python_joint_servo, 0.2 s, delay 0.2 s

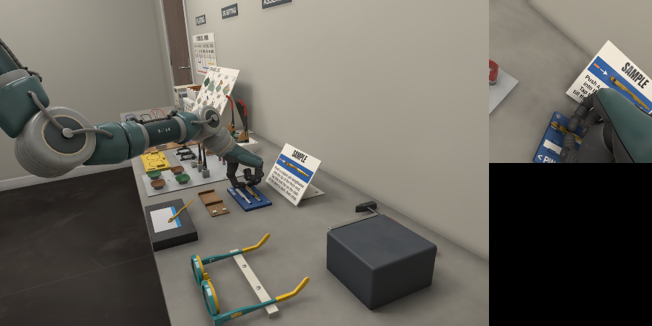R joints 16 21 -18 75 1 -56 40, 583 -255 8, -1 0 -100, 93 -36 -1, 0, tips 18 36 106, 19 55 108, 6 44 65, -10 42 58, -21 41 53. Torso joints 850. Base. Camera 66 -871 382, 60 72 -35, 75 -66 -7
arm.servo_j([0.279, 0.364, -0.313, 1.315, 0.025, -0.975, 0.697])
arm.gripper.move(0.000)
arm.move_thumb(0.018, 0.036, 0.106)
arm.move_index(0.019, 0.055, 0.108)
arm.move_middle(0.006, 0.044, 0.065)
arm.move_ring(-0.010, 0.042, 0.058)
arm.move_little(-0.021, 0.041, 0.053)
torso.move(0.850)
base.move(0.000, 0.000, 0.000)

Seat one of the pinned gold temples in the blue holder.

arm.servo_j([0.278, 0.365, -0.312, 1.314, 0.025, -0.974, 0.697])
arm.move_thumb(0.018, 0.038, 0.105)
arm.move_index(0.019, 0.053, 0.108)
arm.move_ring(-0.010, 0.041, 0.058)
